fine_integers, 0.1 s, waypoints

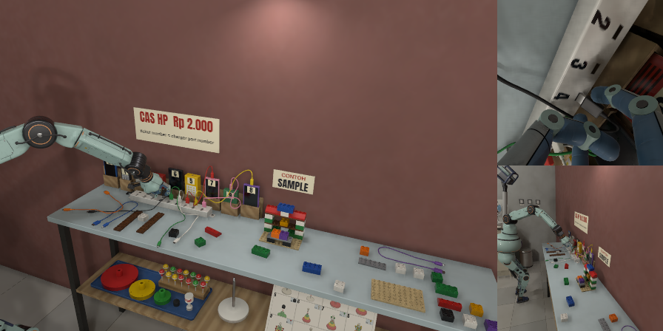R 499 -570 50, 55 -15 -82, 80 -21 57, 33, tips 0 28 102, 20 11 147, -20 12 146. Base. Camera -866 -1158 829, 91 13 -39, 15 -99 4
49863,-56959,5000,20764,15985,4945,3319,0,2808,10197,1960,1128,14679,-1994,1164,14622,0,0,0

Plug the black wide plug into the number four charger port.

50228,-56700,5200,22016,13787,4300,3374,0,2799,10202,1947,1131,14684,-1998,1100,14534,5,56,0
